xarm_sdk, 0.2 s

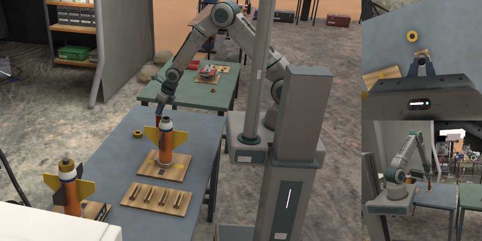R 282 533 911, 14 33 -93, 92 -39 0, 18. Base. Camera -1269 368 1685, 88 3 -47, 5 -100 3
arm.set_servo_cartesian([281.9, 533.2, 911.1, 179.9, -20.9, 67.3])
arm.set_gripper_position(137)
base.move(0.0, 0.0, 0.0)

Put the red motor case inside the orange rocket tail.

arm.set_servo_cartesian([281.9, 533.4, 926.8, 179.9, -21.0, 67.3])
arm.set_gripper_position(2)
base.move(0.1, 0.0, 0.0)
